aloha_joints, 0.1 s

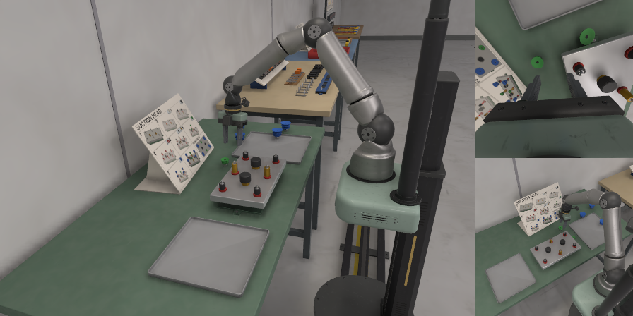R joints 23 33 23 98 -7 51 -77, 573 -27 124, 2 12 -99, -98 20 1, 54. Torso joints 522. Base. Camera 60 1218 700, 33 -84 -44, -94 -35 -5
[0.399, 0.568, 0.401, 1.706, -0.116, 0.897, -1.350, 0.49, 0.522, 0.000, 0.000, 0.000]

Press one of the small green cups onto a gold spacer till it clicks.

[0.301, 0.681, 0.320, 1.583, -0.213, 0.909, -1.251, 0.49, 0.522, 0.000, 0.000, 0.000]
